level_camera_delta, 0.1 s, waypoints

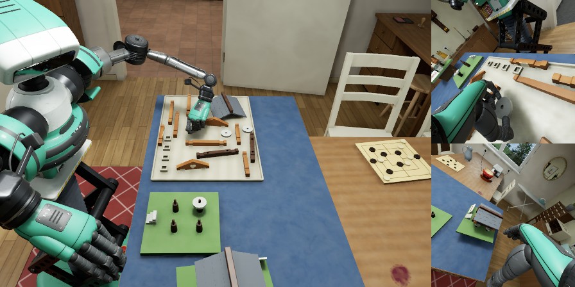R -204 514 309, 0 100 0, 99 0 -13, 96, tips 15 -12 123, 21 106 124, 4 106 125, -13 107 122, -28 104 102. L -63 885 1134, 1 100 0, 48 0 88, 24, tips 17 -20 107, 16 -73 108, 6 -44 64, -10 -41 57, -22 -41 52. Base. Camera 915, 2 64 76, 100 -3 0

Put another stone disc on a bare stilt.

R500500500500500501500 L501482484501500501486t500496499i501507498m500499499r500498499l500499499 B500499500
